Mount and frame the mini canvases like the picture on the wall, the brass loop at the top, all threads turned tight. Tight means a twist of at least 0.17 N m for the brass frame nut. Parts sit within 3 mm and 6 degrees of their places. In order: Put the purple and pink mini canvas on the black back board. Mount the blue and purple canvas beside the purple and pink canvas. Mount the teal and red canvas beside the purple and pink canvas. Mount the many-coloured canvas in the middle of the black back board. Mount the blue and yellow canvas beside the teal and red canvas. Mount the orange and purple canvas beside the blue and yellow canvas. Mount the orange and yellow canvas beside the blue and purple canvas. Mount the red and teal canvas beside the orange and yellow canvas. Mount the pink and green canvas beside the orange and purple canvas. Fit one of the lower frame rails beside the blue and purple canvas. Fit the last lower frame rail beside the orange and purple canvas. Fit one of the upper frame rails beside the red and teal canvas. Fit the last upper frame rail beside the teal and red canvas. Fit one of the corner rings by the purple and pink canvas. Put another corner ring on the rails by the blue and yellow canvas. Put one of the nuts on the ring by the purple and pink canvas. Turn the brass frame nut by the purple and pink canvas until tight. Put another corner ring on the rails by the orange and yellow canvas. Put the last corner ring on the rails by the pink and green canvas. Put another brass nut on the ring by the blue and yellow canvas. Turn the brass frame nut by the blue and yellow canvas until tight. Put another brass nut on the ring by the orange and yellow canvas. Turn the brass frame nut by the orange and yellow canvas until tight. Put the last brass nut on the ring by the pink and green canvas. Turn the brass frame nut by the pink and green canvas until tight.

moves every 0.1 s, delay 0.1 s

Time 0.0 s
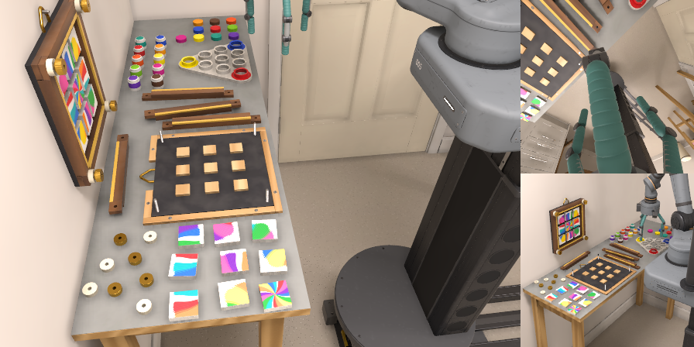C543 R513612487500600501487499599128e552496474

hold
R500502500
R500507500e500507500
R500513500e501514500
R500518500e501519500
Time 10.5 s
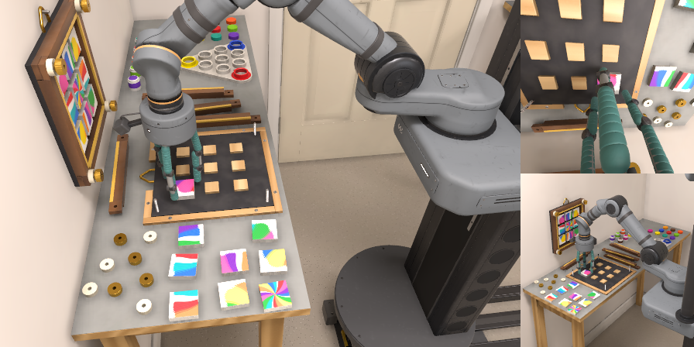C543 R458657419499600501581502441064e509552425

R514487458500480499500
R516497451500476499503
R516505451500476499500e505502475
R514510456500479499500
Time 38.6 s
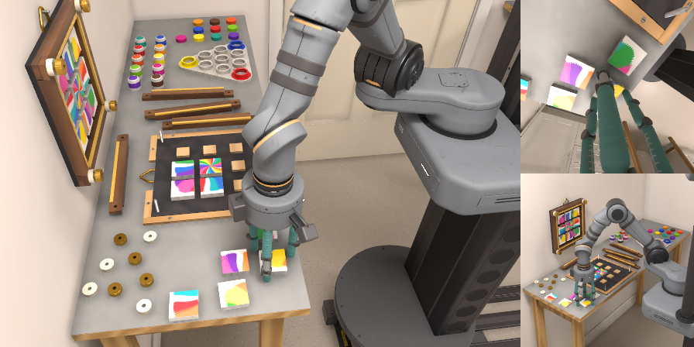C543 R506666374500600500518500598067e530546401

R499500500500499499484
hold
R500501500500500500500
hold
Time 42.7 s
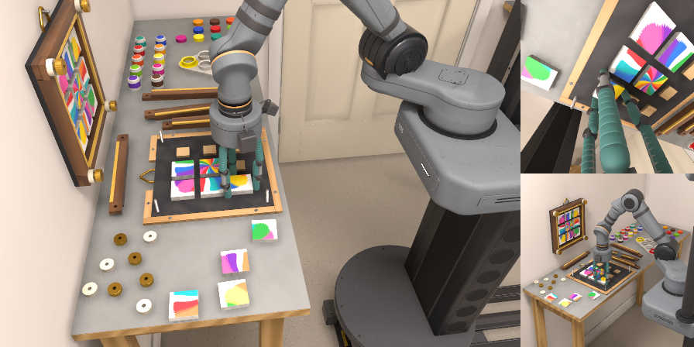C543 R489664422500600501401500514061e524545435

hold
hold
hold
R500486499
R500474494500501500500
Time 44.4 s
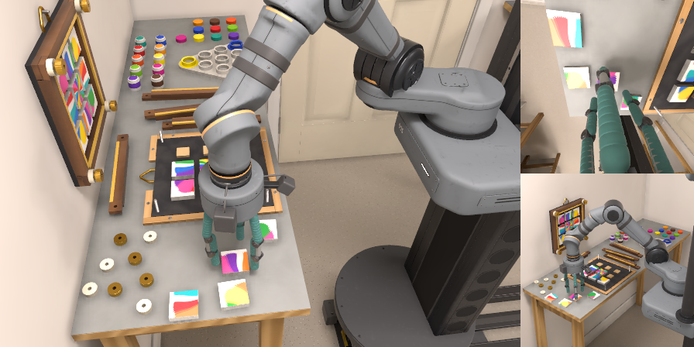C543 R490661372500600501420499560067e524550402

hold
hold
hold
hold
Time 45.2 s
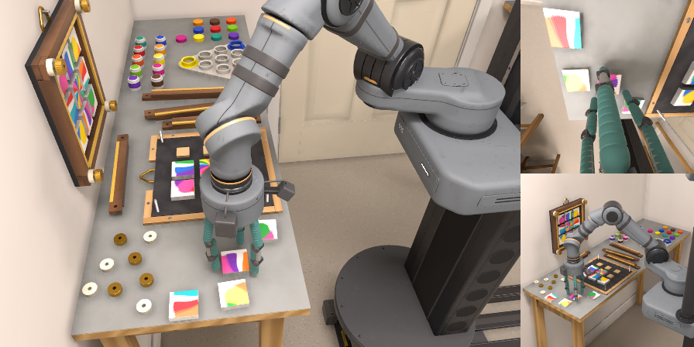C543 R489664372500600501420499560067e523552402

R501508500
R500505500
hold
hold
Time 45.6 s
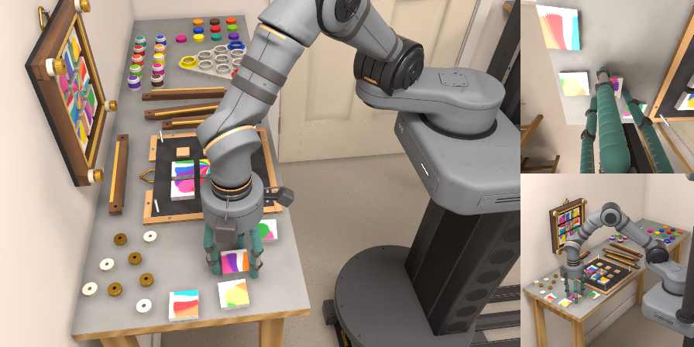C543 R489667372500600501420499560067e522553401

R500500500500500500484
hold
hold
R500501500
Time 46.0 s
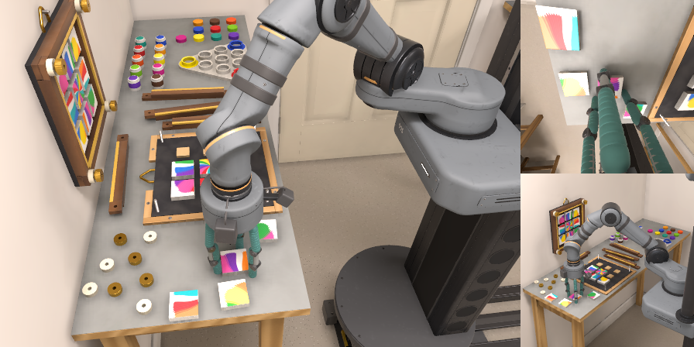C543 R489666372500600501420499560059e522553401

hold
hold
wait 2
R500484502500502500490
R500470509500507500500
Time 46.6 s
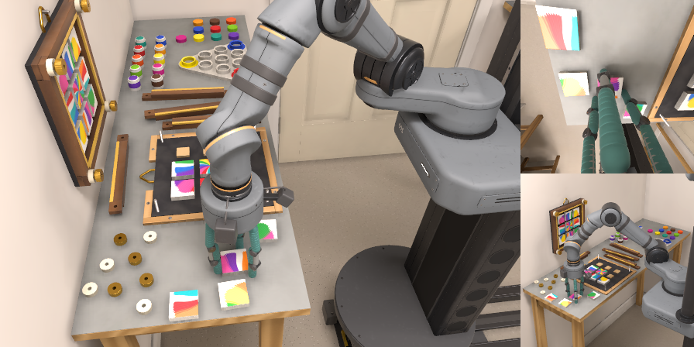C543 R489666373500600501420499560059e523552402

R499474531500522500500
R498489553500537500500
R497497565500544499500
R497499566500545499500
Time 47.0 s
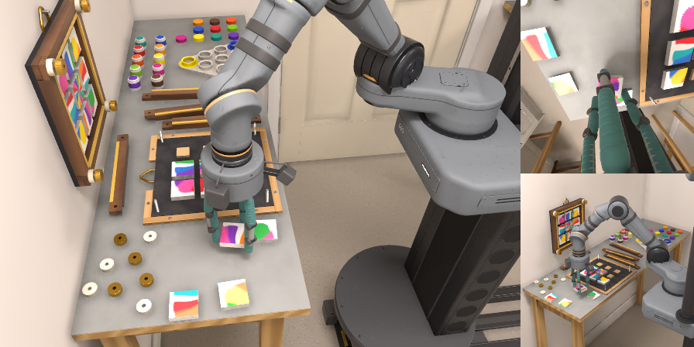C543 R489657392500600500458500591059e526544417

R497500564500545500500
R498500565501545500500
R498500565501546500500
R497501563501544500500
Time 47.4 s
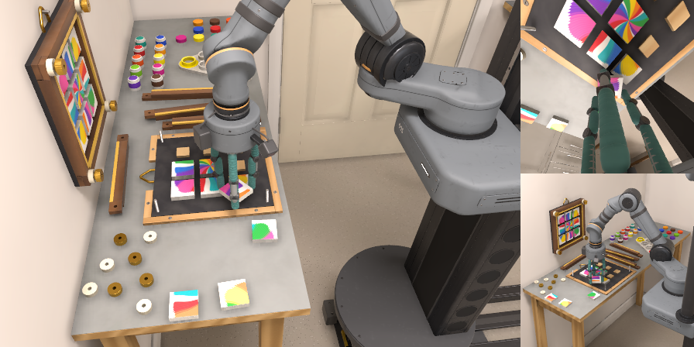C543 R488657417500600500517500599059e527541435

R497507551501536500500
R498512536501526500500
R499509518501513500500
R500503506
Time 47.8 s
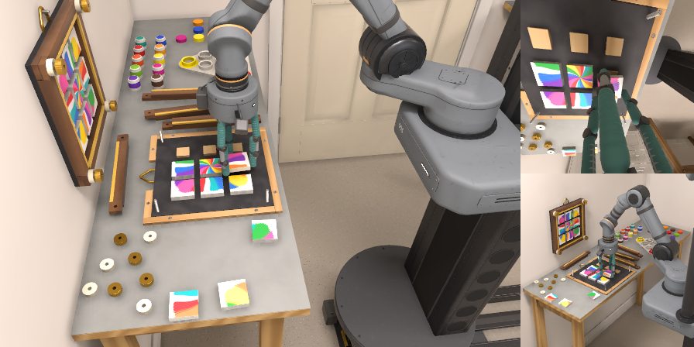C543 R487660437500600500562500579059e525542444

hold
hold
hold
hold
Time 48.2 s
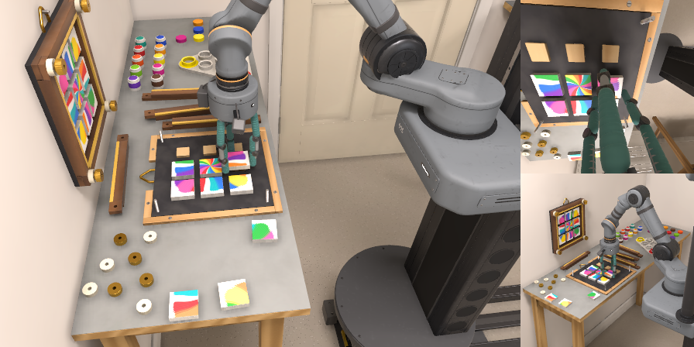C543 R487661438500600501562499578059e525542444

R500501499
R500503500
R500505500
R500505500
R500504500e500504503
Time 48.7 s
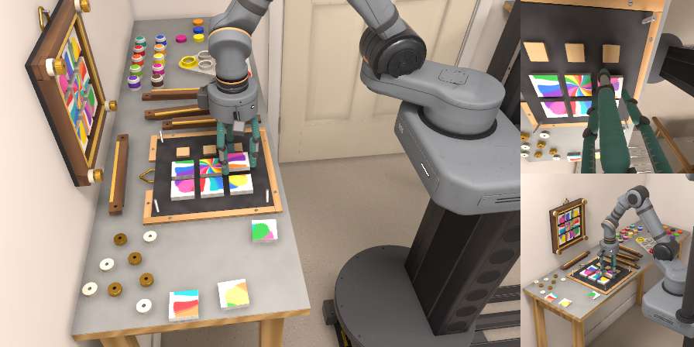C543 R487662438500600501562499579059e524543444

R500503500
R500503500
R500505500
R500504500500501500500
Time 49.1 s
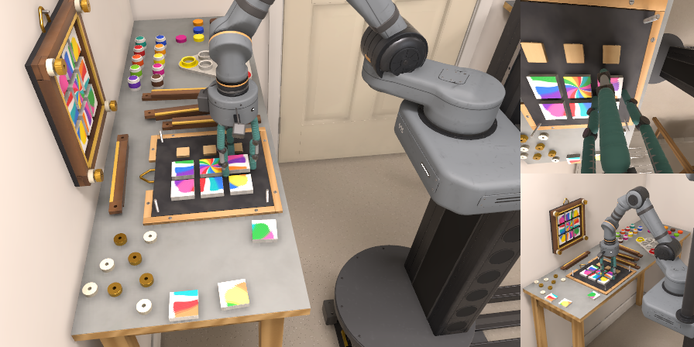C543 R487664438500600501562499579059e524544444

hold
hold
R500500500500500500510
R500500500500500500505
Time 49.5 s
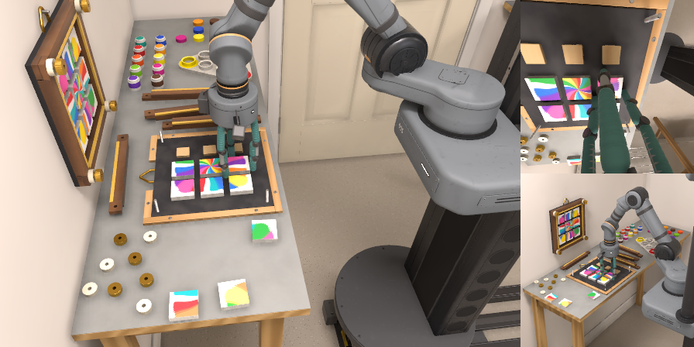C543 R487664438500600501563499578059e524544444

hold
hold
hold
hold
R500485498
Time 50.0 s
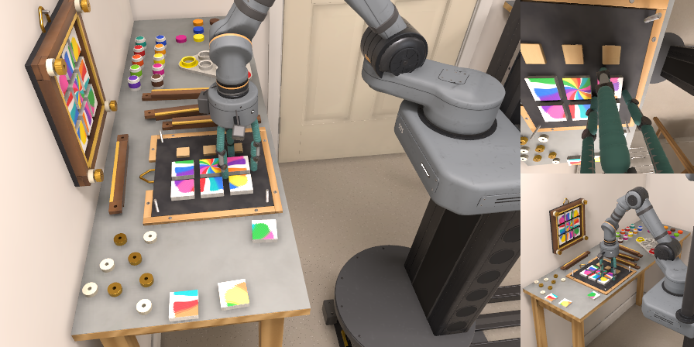C543 R487664438500600501563499578064e524544444

R500472492
R501476473500499500500
R501488454500498500500
R500496442
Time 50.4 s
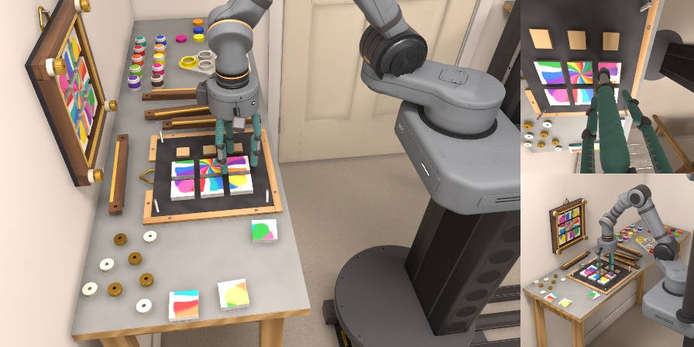C543 R487655427499600500561500579064e528540439

R501499440500499499500
R501500440500498499500
R501500440500498500503
R501500440499498500503
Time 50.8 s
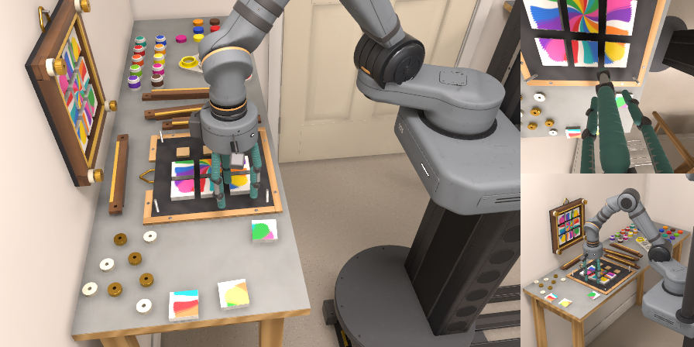C543 R487655401500600501560499580065e526542421

R501500440
R501500441500499500500
R501500441500498500500
R500500440
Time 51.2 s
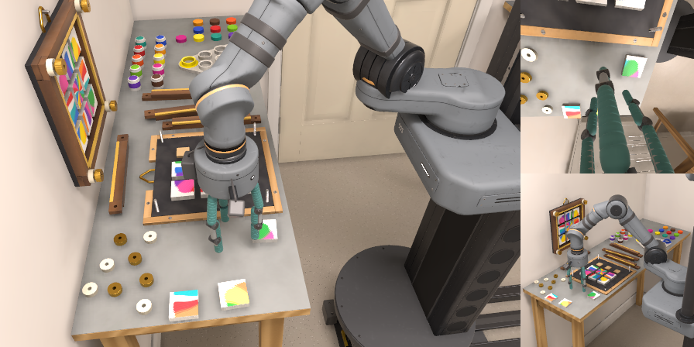C543 R488655374501600501558499582067e525547404

R500502444499499501500
R500512458499499501500
R500520475
R499515490499499500500
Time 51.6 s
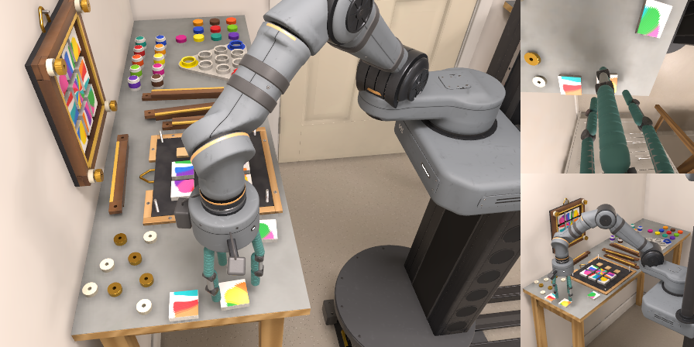C543 R488659355500600501557499582067e523554390

R499505498
hold
hold
R500505501
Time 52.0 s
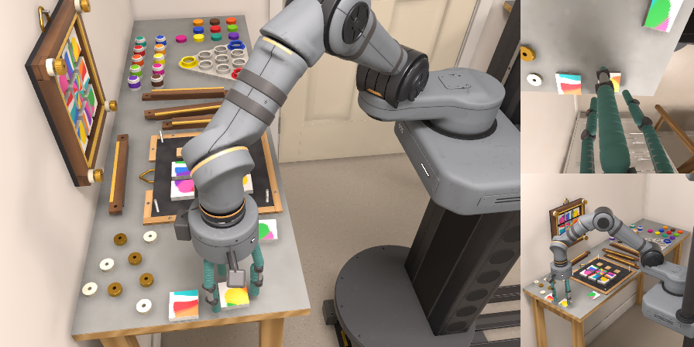C543 R488661355500600501556499583067e522554389

R500509502500500501500
R500511501
R501511500
R500509500
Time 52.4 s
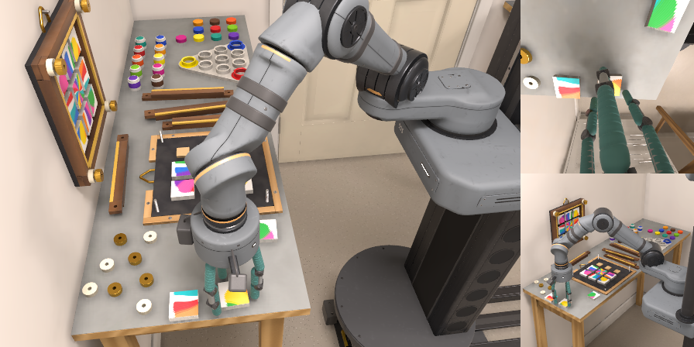C543 R488665355499600501556500583067e522556388

R499505500
hold
hold
R500500500500500500484
hold
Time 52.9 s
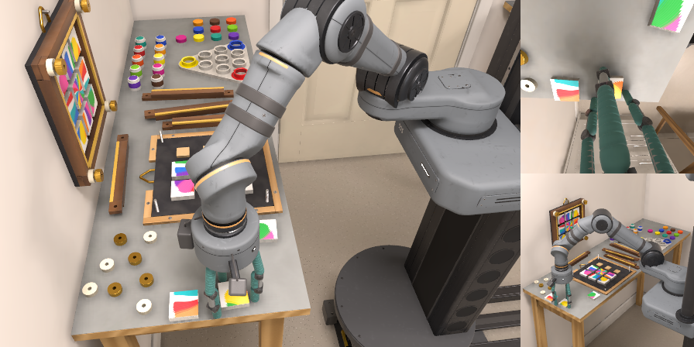C543 R488666355499600501556500583067e521557388

R500501500
hold
hold
hold
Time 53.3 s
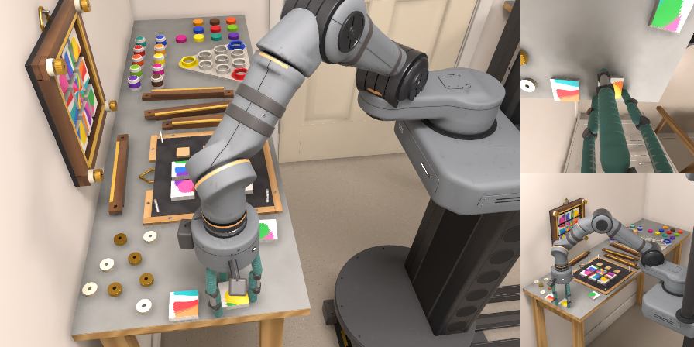C543 R488667355499600501556500583059e521557388

hold
hold
R500485502
R498472507
R491475526500501500500
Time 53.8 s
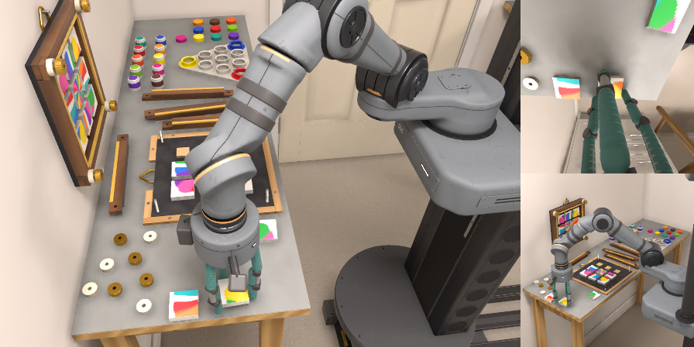C543 R487660356499600500556500583059e523553390

R483488546
R478496556
R478499557500501499500
R480500556500502500500
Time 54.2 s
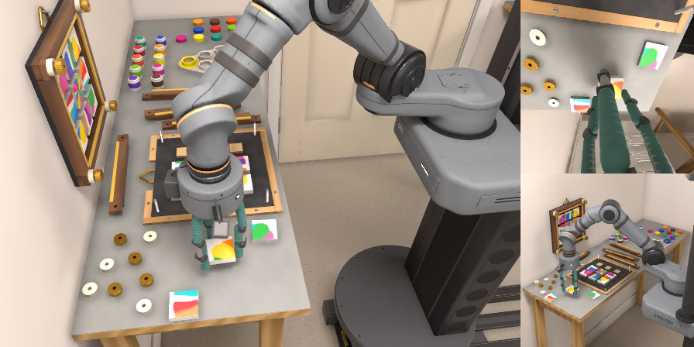C543 R479657379500600500557500582059e519549406

R479500556e491500538
R479500557
R478500558500501500500
R478500557
